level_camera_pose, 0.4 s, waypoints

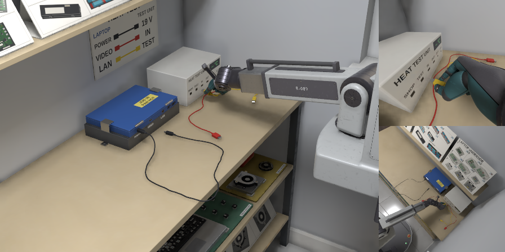R 57 1017 2005, -55 76 36, 55 -1 84, 0, tips 18 37 121, 16 60 122, 7 33 70, -8 29 64, -17 31 57. Base. Camera 1074, -1 51 86, 100 2 0
R514754751445576536555499584000t500500500i500500500m500500500r500500500l500500500 B500500500

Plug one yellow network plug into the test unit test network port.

R509754754444576534551499586000t501534481i507463481m500499501r500500499l500500501
